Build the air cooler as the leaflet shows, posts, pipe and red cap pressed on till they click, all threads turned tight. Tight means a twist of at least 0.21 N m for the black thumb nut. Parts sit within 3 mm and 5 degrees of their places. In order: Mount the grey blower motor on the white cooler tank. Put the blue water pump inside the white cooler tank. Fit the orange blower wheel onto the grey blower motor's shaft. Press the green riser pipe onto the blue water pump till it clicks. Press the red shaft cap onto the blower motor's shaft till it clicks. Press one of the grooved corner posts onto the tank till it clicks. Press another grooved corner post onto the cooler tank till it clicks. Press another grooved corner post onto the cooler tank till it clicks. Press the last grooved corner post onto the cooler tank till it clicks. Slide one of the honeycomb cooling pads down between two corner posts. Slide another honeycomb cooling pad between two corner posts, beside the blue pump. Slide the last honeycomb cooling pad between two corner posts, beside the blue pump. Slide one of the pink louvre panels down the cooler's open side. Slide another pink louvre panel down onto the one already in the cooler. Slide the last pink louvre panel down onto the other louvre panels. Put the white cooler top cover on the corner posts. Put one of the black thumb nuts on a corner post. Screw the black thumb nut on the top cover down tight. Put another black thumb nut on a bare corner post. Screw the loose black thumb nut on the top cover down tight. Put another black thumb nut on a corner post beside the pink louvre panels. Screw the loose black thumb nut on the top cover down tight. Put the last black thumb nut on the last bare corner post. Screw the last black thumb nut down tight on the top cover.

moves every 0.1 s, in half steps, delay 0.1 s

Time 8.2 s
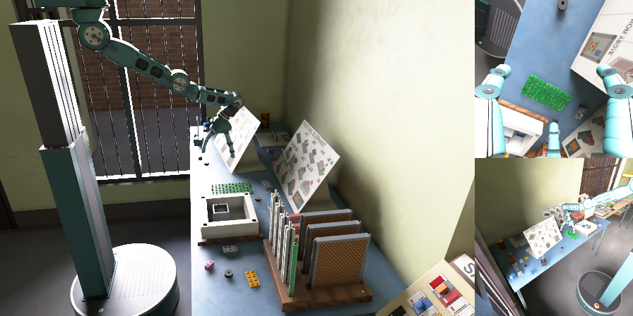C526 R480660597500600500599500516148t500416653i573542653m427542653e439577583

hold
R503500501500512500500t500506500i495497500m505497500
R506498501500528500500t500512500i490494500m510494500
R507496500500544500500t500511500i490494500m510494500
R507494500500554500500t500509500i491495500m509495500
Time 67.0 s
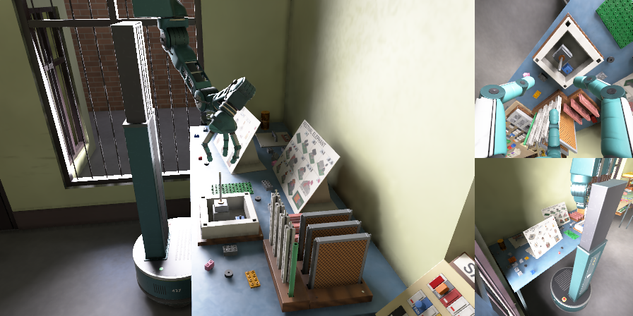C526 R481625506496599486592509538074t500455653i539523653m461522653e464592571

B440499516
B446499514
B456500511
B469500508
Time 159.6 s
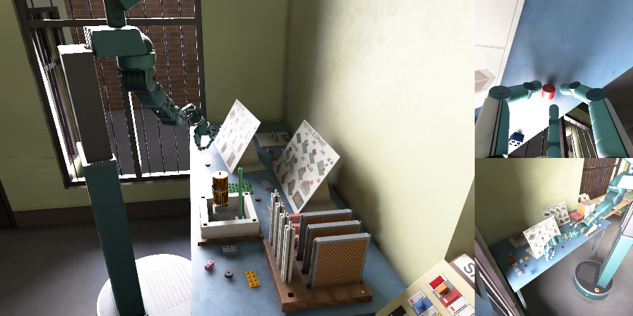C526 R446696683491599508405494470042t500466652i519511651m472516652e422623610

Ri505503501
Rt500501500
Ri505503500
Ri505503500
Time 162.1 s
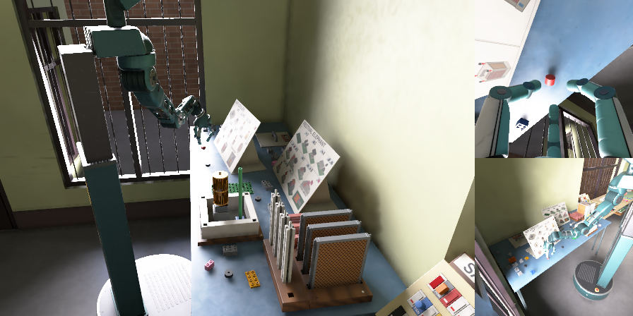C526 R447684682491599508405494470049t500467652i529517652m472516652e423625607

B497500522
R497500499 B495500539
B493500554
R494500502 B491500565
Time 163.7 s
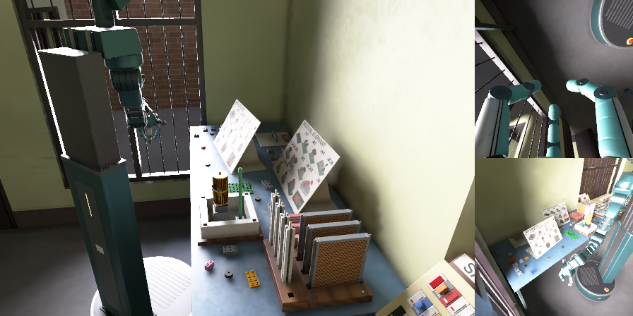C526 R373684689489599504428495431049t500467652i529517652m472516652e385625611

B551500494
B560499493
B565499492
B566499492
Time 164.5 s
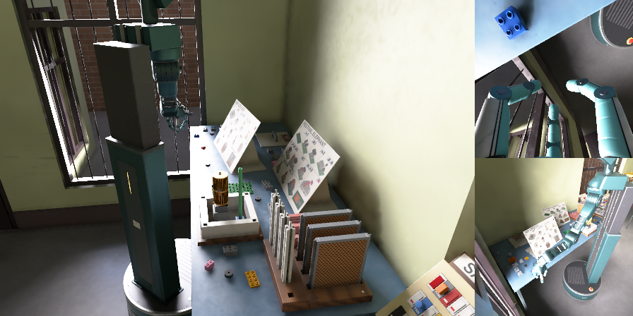C526 R408685730488599504425494434049t500467652i529517652m472516652e416625651

B529500496
B515500498
hold
R497496495
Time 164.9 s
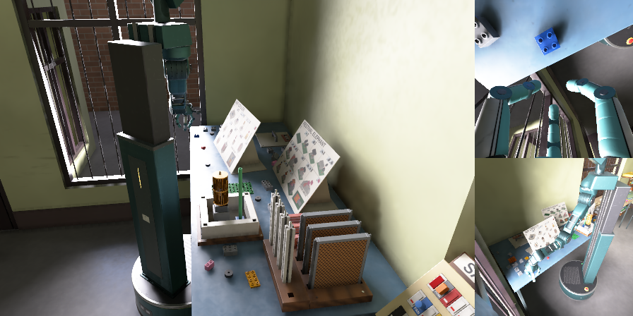C526 R414685736488599504425493435049t500467652i529517652m472516652e421625658

hold
hold
hold
R525502484499494498500t500503500i498499500m503498500
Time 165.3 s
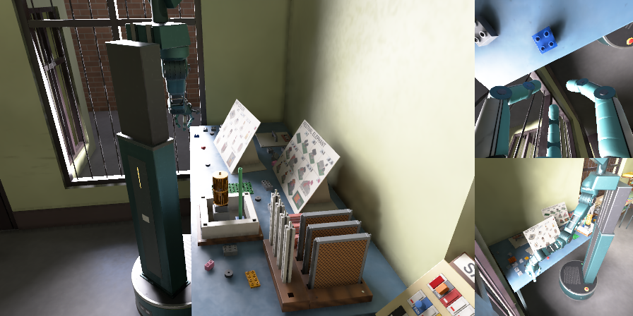C526 R414684736488599504425494435049t500467652i529517652m472516652e421625657

R547500459501490497500t500505500i496498500m504498500
R565500438499486496500m504498500
R569498431499482496500t500501500i499500500m501499500
R571500427499480496500t500504499i495497498m506497498
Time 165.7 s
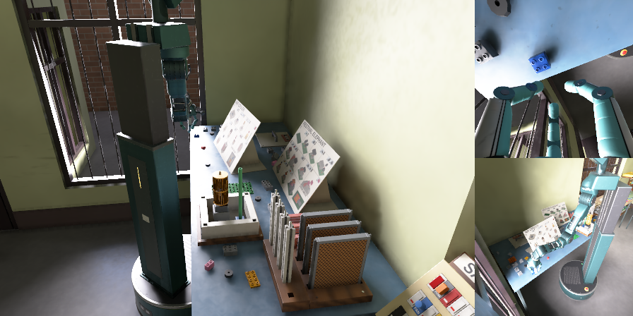C526 R425684725491600503431496428041t500472652i525515652m475514652e427636646

R569502423499480496500t500501500i499499500m501499500
R564502419498480494500t500502499i497498499m503498499
R558502414498480494500t500506498i493496498m507496497
R556502410498480494500t500499501i501500501m499501501
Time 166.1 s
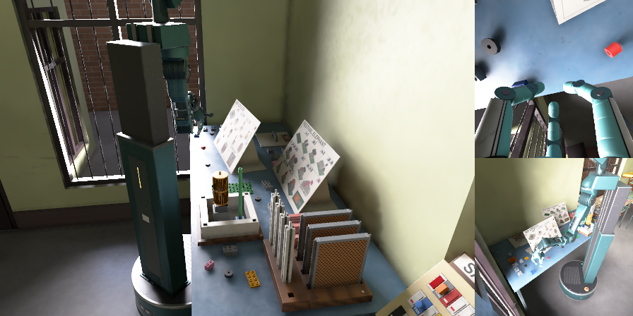C526 R439685708494600502442498418033t500475651i522512651m479512651e433645629

R550502409498480494500
R543502412498480494500
R535502415498482494500
R527502427499486496500
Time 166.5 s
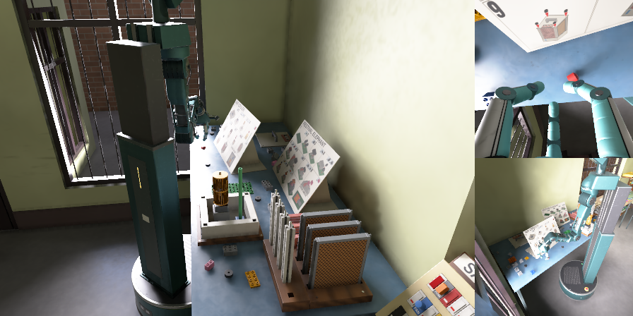C526 R448685690498600501454500411038t500473653i524514652m477513653e435649611

R519500442498488497500
R510500467
hold
hold
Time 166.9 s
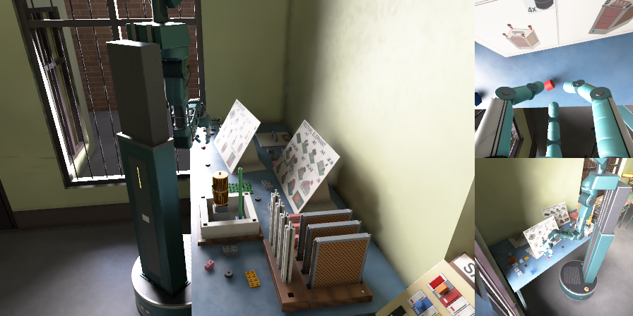C526 R451685682500600500459500409038t500473653i524514652m477513653e435650604

hold
R500500500
hold
hold
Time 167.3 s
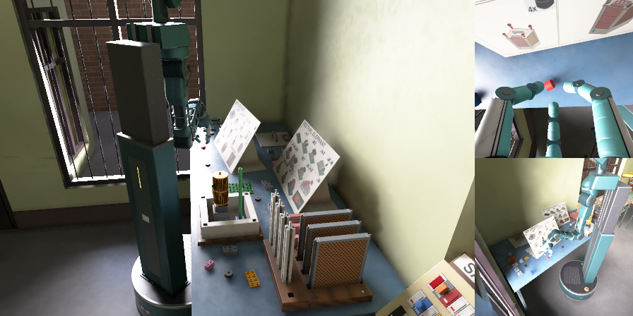C526 R451685682500600500459500409038t500473653i524514652m477514653e435650604

hold
Rt500498500i504502500m498501500
hold
Ri504502500
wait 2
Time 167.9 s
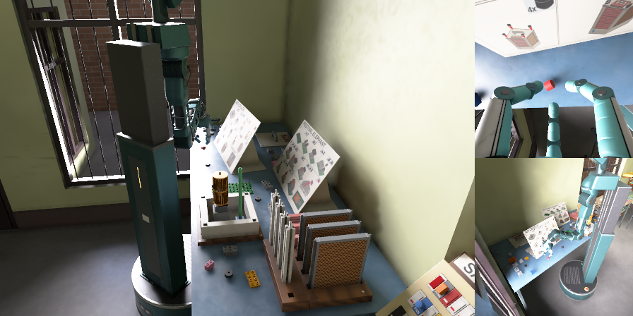C526 R451685682500600500459500409044t500471653i528516653m475515653e435650604

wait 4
R500522500500498500500
R500542500
R499548498500498500500
R499538498
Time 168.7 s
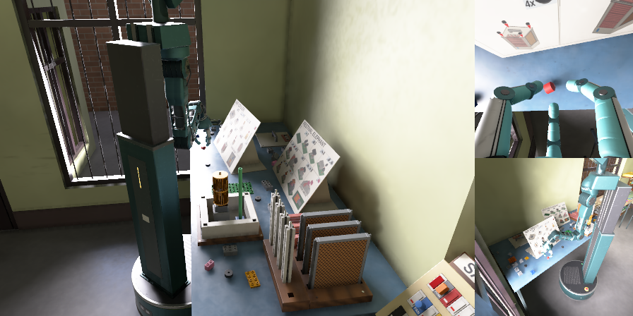C526 R451690682500600500460499408044t500471653i528516653m475515653e435650602

R500528500
R500520500
R500512500
hold
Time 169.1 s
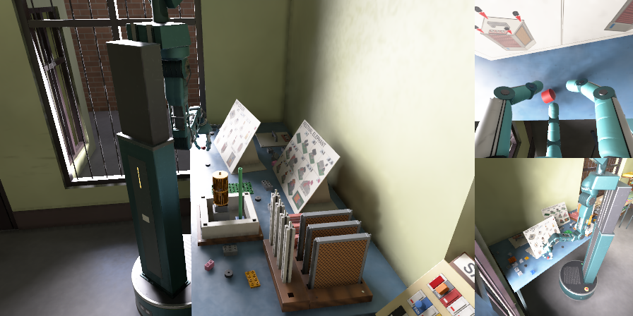C526 R451696682500600500460500408044t500471653i528516653m475515653e435650601

hold
hold
Rt500506500m503498501
hold
Rt500506500
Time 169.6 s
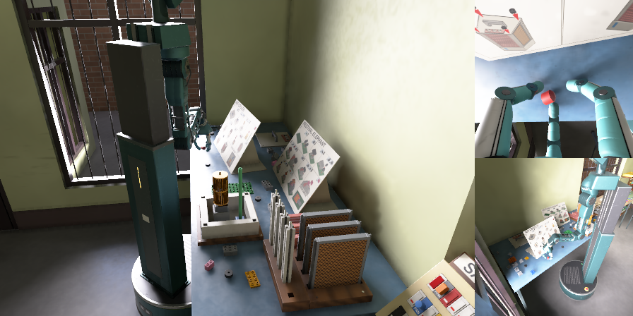C526 R451696682500600500460500408040t500475653i528516653m476514653e435650601

Rm503498501
Rt500502500m503498501
Rm503498500
Rm504498500
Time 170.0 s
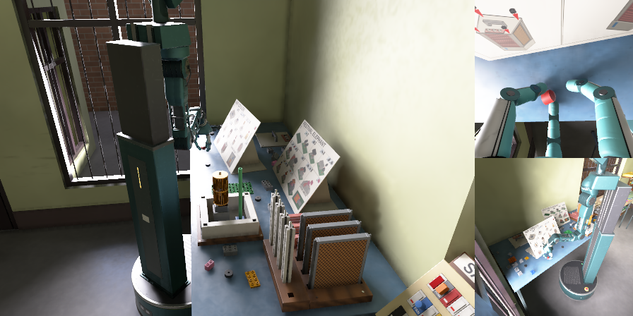C526 R450696682500600500460500408036t500478653i528516653m480512654e435650601

Rm504497500
Rm505497499
Rm506497498
hold
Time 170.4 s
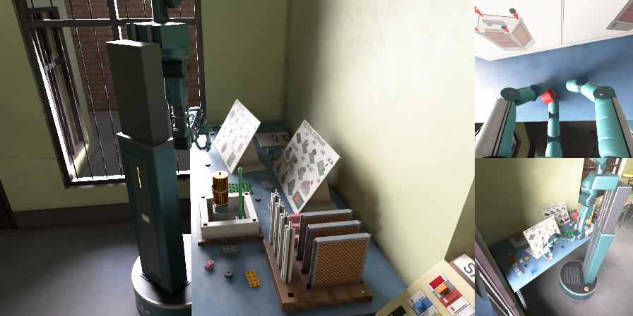C526 R451696682500600500460500408032t500478653i528516653m484509654e435650601

Rt500501499
hold
Rt500503498m503498499
hold
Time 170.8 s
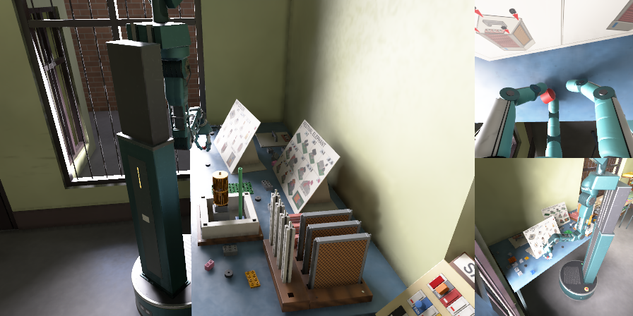C526 R451696682500600500460500408032t500478652i528516653m485509654e435650601

Rt500504498
Rt500503499
hold
hold
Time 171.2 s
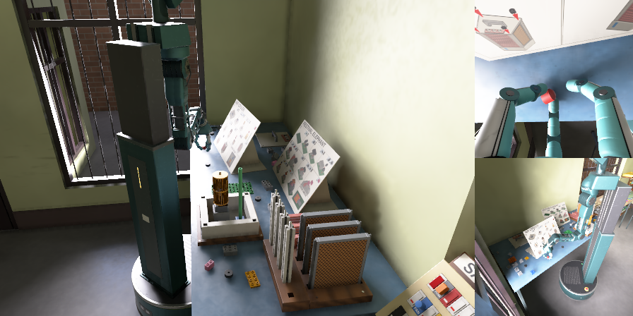C526 R451696682500600500460500408031t500479652i528516653m484509654e435650601

R500492500
R501486502500502500500
R501484502496502498500
R500486500494502494500
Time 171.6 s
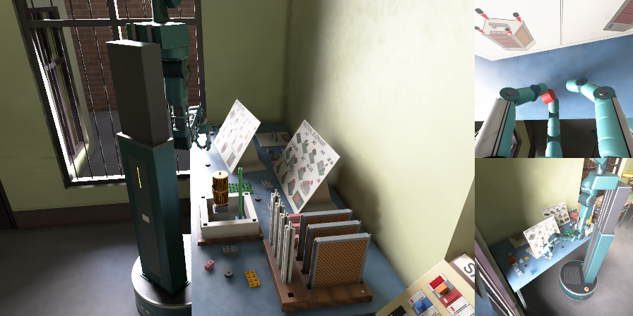C526 R451694682500600499459499409031t500479652i528516653m484509654e435650602

R500490500489500491500
R500494500483500489500
R497498499478500485500
R497496499476500482500
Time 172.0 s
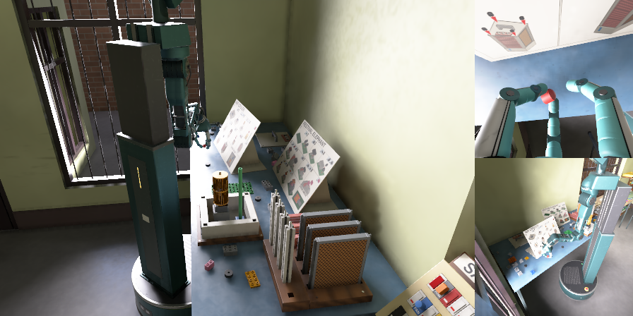C526 R451693681508599488459493409031t500479652i528516653m484509654e435650608

R497496499475500480500
R497496499473500482500
R496498498473500482500
R497498499473500482500
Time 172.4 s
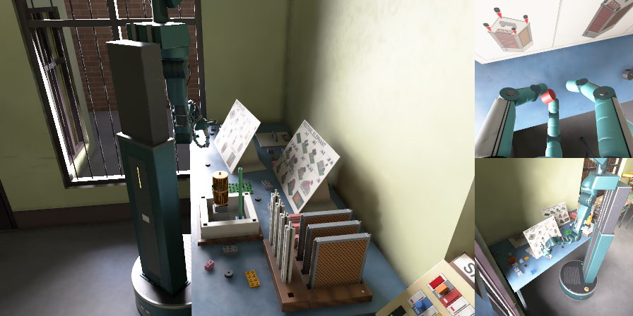C526 R450692680521593470457482412031t500479652i528516653m484509654e433648617

R497498499476500482500
R497498499476500482500
R497498499473500482500
R497500499473500482500
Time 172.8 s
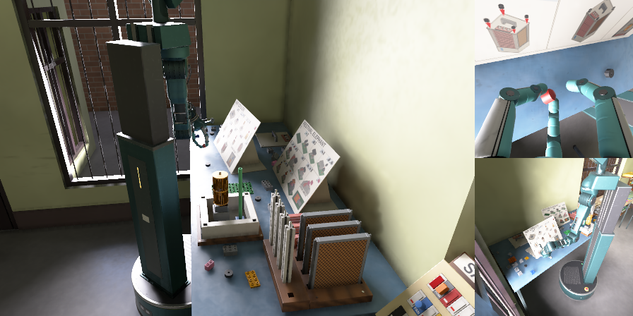C526 R450691680533583454454472416031t500479652i528516653m484509654e431646626

R497500499476500482500
R497502499476500482500
R497500499476500482500
R497500499477500484500
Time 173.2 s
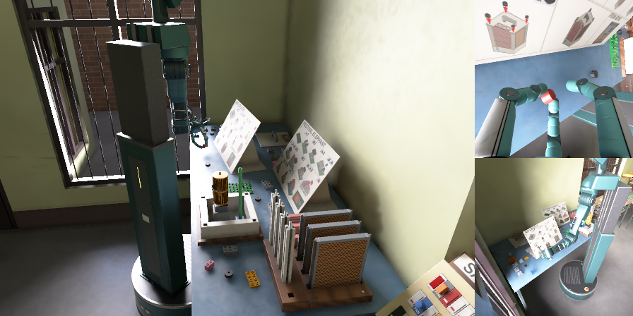C526 R450691679543568441450464422031t500479652i528516653m484509654e428642635

R497502499482500488500
R500502500487500492500
R500502500491500494500
R500500500494500494500
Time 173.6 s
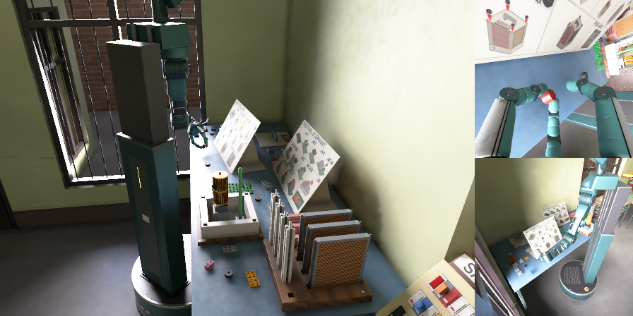C526 R450691679548558434447459426031t500479652i528516653m484509654e426639640

hold
R500500500499500498500
hold
hold
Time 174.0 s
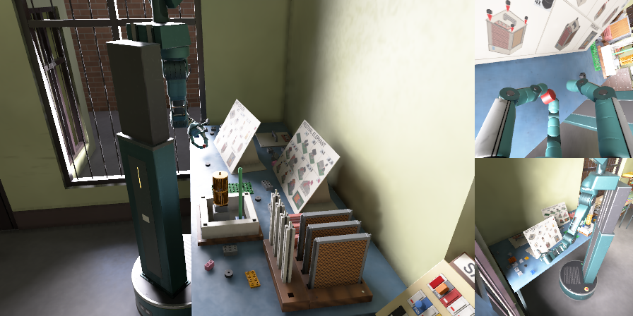C526 R450691679549556433446459427031t500479652i528516653m484509654e425638641

R499508498
R498514497
R498516497
R497512499
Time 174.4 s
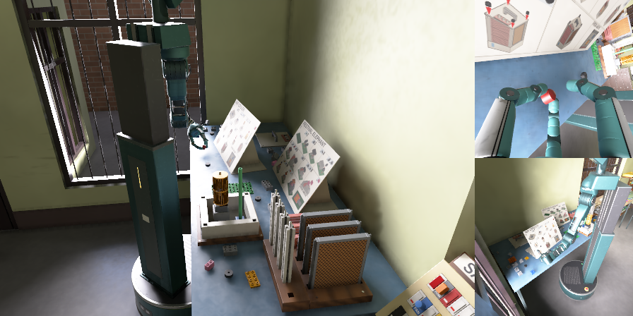C526 R450693679549556433446459427031t500479652i528516653m484509654e425638641

R499506498
hold
hold
R500502500
